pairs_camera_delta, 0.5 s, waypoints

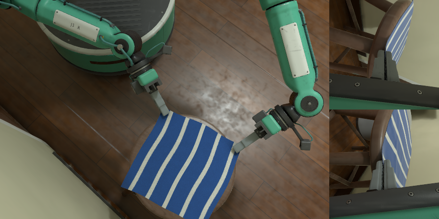R -2 3 873, 48 85 19, 23 9 -97, 2. L 201 104 846, -76 59 26, -36 -5 -93, 2. Camera 1299, 0 -29 -96

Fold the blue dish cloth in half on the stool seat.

R: position x=+5 y=-25 z=-59 rotation rx=+14.3 ry=+7.7 rz=+2.8 grip=-2 | L: position x=+2 y=-28 z=-57 rotation rx=+10.7 ry=+1.3 rz=-15.4 grip=-2
